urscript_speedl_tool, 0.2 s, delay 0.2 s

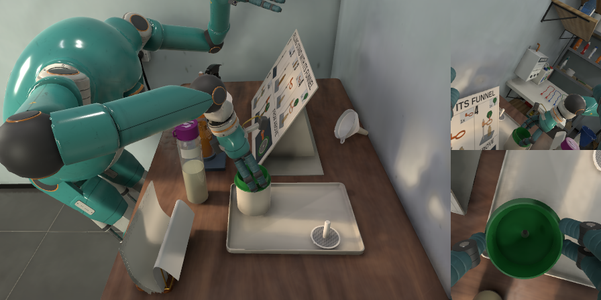R 28 507 584, 34 94 8, 25 -1 -97, 67, tips 0 -45 146, 12 39 147, -12 40 146. L 67 200 928, 41 -4 -91, -82 -45 -35, 126, tips 0 75 145, 12 -74 147, -12 -74 147. Camera 613, -4 60 80, 100 7 0

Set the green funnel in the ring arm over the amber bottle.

speedl(in_tool([0.067, -0.003, -0.177, 0.00, 0.00, 0.00]), a=5) # right
rq_move(154) # right
set_thumb([0.000, 0.010, -0.001]) # right
set_index([0.000, -0.007, 0.000]) # right
set_middle([0.000, -0.005, 0.000]) # right
speedl(in_tool([0.000, 0.000, 0.000, 0.00, 0.00, 0.00]), a=5) # left
rq_move(0) # left
set_thumb([0.000, 0.000, 0.000]) # left
set_index([0.000, 0.000, 0.000]) # left
set_middle([0.000, 0.000, 0.000]) # left
